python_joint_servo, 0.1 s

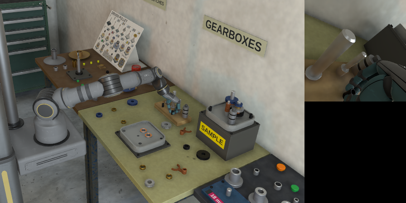R joints 31 68 63 68 -97 71 89, 649 -64 40, 0 0 -100, 64 -77 0, 4, tips 13 30 104, 20 46 106, 6 47 105. Torso joints 538. Base. Camera -259 -1198 947, 49 71 -51, 84 -54 6
arm.servo_j([0.548, 1.191, 1.093, 1.189, -1.694, 1.233, 1.558])
arm.gripper.move(0.004)
arm.move_thumb(0.013, 0.030, 0.104)
arm.move_index(0.020, 0.046, 0.106)
arm.move_middle(0.006, 0.047, 0.105)
torso.move(0.538)
base.move(0.000, 0.000, 0.000)

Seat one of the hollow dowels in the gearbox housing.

arm.servo_j([0.548, 1.188, 1.095, 1.188, -1.692, 1.235, 1.555])
arm.gripper.move(0.000)
arm.move_thumb(0.014, 0.041, 0.101)
arm.move_index(0.019, 0.042, 0.104)
arm.move_middle(0.005, 0.042, 0.103)
